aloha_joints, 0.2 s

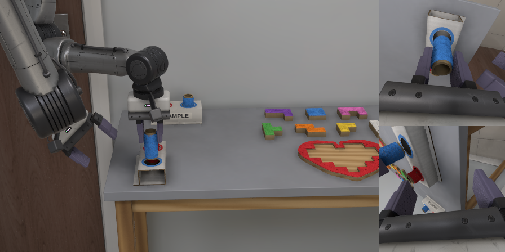R joints 21 2 -123 88 -25 -93 25, 137 70 68, 70 13 -70, -69 -13 -71, 94. L joints -16 -8 -22 106 -13 -93 120, 272 58 113, 0 0 -100, -98 -18 0, 32. Torso joints 583. Base. Camera 545 -1085 685, -14 89 -42, 99 15 -1
[-0.280, -0.132, -0.392, 1.845, -0.222, -1.627, 2.088, 0.34, 0.373, 0.036, -2.149, 1.529, -0.431, -1.615, 0.429, 1.00, 0.583, 0.000, 0.000, 0.000]

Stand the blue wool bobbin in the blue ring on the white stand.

[-0.279, -0.131, -0.390, 1.834, -0.220, -1.617, 2.088, 0.30, 0.373, 0.037, -2.149, 1.529, -0.431, -1.615, 0.429, 1.00, 0.583, 0.000, 0.000, 0.000]
